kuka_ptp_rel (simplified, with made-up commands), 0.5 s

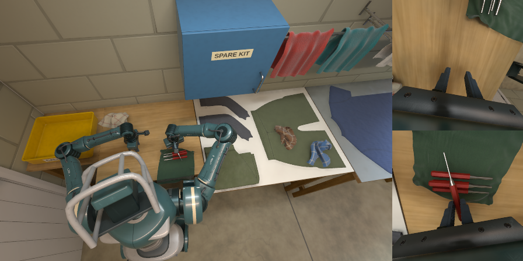R joints 118 32 -127 113 -74 62 47, 405 -131 54, 0 0 -100, -39 92 0, 14. L joints 86 32 -81 110 89 -99 -12, 405 93 94, 0 2 -100, -100 -1 0, 34. Torso joints 322. Base. Camera -56 -201 1080, 49 -6 -87, -9 -100 2

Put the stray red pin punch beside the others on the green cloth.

R: PTP_REL {A1 0.74, A2 3.51, A3 0.57, A4 6.87, A5 -3.06, A6 0.66, A7 42.37}
R: GRIP(9.3)
L: PTP_REL {A1 0.11, A2 0.08, A3 0.10, A4 0.05, A5 0.15, A6 -0.08, A7 -0.01}
SET_torso({t1 -1.2})
